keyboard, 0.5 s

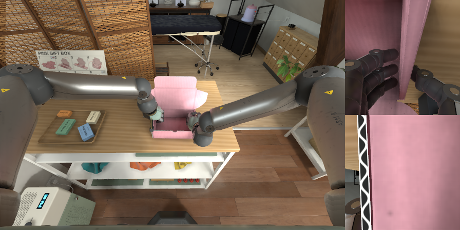R 125 568 484, 4 51 86, -100 0 4, 5, tips 0 -11 144, 23 11 145, 0 11 145, -23 0 141. L -98 583 492, 1 90 44, -100 -1 3, 10, tips 0 15 142, 23 -14 144, 0 -13 144, -23 -13 144. Base. Head 0 49. Camera 1492, 0 75 66, 100 0 0

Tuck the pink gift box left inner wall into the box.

R> x5 L> d1 r16 s2 i20 l1 x3 thumb 0 -1 0
